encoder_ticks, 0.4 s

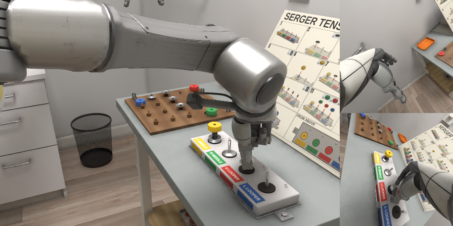R joints 89 84 -95 99 125 -43 -42, 645 -390 866, 5 -3 -100, 52 86 0, 6, tips 17 35 122, 18 67 123, 7 48 70, -11 45 63. L joints 62 77 -23 123 78 -98 55, 584 338 1087, 0 0 -100, -100 0 0, 104, tips 9 10 133, 25 -112 135, 6 -113 135, -11 -113 131. Torso joints 572. Base. Camera 381 -900 1222, 20 89 -41, 97 -24 -4
3056,3007,969,3179,3471,1564,1566,6,17,35,122,18,67,123,7,48,70,-11,45,63,2753,2926,1784,3450,2941,934,2673,104,9,10,133,25,-112,135,6,-113,135,-11,-113,131,572,0,0,2048

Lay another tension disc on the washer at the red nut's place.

3060,3001,951,3175,3478,1575,1557,0,17,39,120,19,62,121,7,48,70,-11,44,63,2754,2926,1784,3449,2942,934,2672,104,9,10,133,25,-112,135,6,-113,135,-11,-113,131,571,0,0,2048
